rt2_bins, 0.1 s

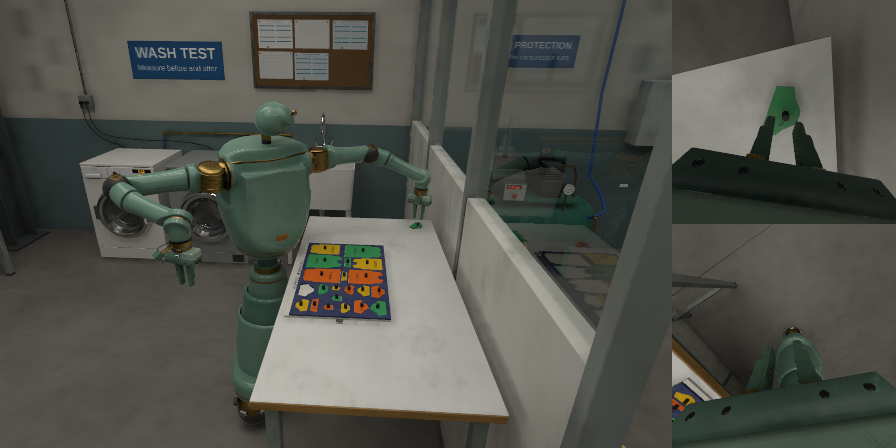R 300 -446 124, 0 0 -100, -83 -56 0, 26. L 217 760 48, -1 0 -100, 91 41 -1, 26. Base. Camera 1530 -765 827, -73 56 -39, 60 80 1

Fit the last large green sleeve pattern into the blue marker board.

0 128 128 128 128 128 128 195 128 128 127 128 128 128 194 128 128 128
